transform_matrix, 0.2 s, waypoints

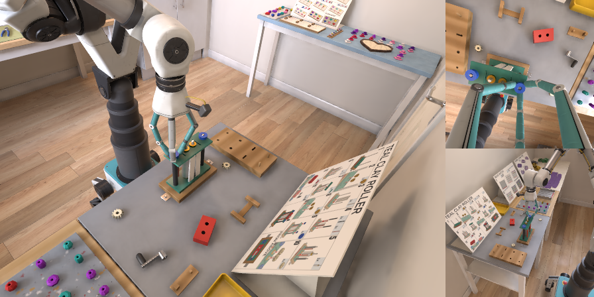R 470 -141 154, -1 0 -100, -24 -97 0, 19, tips 0 -16 199, 15 9 200, -13 8 199. Base. Camera 835 -450 637, -41 60 -69, 76 64 10
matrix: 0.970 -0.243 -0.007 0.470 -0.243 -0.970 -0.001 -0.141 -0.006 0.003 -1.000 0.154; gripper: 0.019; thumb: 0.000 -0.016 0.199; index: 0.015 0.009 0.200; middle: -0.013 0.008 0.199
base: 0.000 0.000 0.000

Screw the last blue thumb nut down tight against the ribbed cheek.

matrix: 0.971 -0.241 -0.007 0.471 -0.241 -0.971 0.000 -0.141 -0.007 0.001 -1.000 0.155; gripper: 0.000; thumb: 0.000 -0.010 0.197; index: 0.006 0.002 0.196; middle: -0.006 0.002 0.196
